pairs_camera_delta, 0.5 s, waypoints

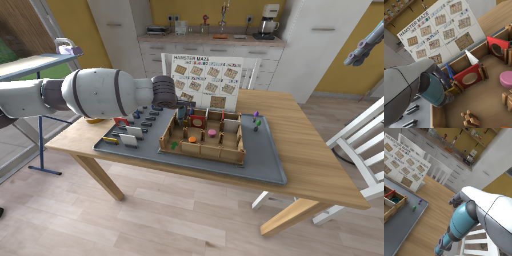R 449 -150 329, 0 74 67, 21 -66 73, 119, tips 21 -14 152, 30 130 154, 6 130 155. L -50 -38 671, 1 71 71, -18 70 -69, 8, tips 21 -43 154, 30 -71 155, 6 -72 154. Base. Head 12 42. Camera 477, 0 -74 -67

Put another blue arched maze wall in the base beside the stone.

R: position x=+0 y=+0 z=+0 | L: position x=+0 y=-13 z=-12 grip=+4 thumb thumb_x=+0 thumb_y=+1 thumb_z=+0 index index_x=+0 index_y=-3 index_z=+0 middle middle_x=+0 middle_y=-3 middle_z=+0 | base forward=+0 left=+0 turn_left=+0.0
